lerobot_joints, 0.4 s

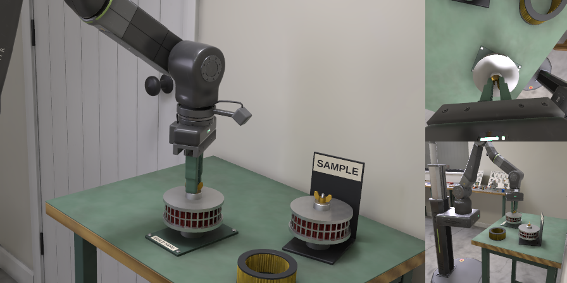R joints 13 34 89 0 56 59, 505 -173 106, 0 0 -100, -95 -30 0, 13. Torso joints 485. Base. Camera -449 -836 577, 79 52 -32, 56 -83 4
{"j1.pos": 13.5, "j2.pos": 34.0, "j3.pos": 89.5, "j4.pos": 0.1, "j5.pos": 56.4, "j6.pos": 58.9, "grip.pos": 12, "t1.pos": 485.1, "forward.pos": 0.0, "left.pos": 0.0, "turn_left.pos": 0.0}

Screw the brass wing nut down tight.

{"j1.pos": 13.5, "j2.pos": 34.0, "j3.pos": 89.6, "j4.pos": 0.2, "j5.pos": 56.3, "j6.pos": 85.3, "grip.pos": 0, "t1.pos": 485.0, "forward.pos": 0.1, "left.pos": 0.0, "turn_left.pos": 0.0}
